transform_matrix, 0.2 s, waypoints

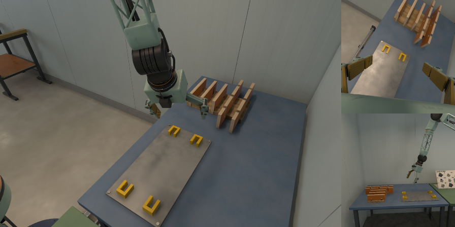R 655 -490 215, 44 -5 -90, 27 -94 18, 176. Base. Camera 86 -778 743, 67 40 -63, 51 -86 -1
matrix: 0.856 0.272 0.440 0.655 0.324 -0.945 -0.048 -0.490 0.402 0.183 -0.897 0.215; gripper: 0.176
base: 0.000 0.000 0.000

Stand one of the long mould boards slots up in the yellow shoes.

matrix: 0.830 0.171 0.531 0.675 0.214 -0.977 -0.018 -0.501 0.516 0.129 -0.847 0.202
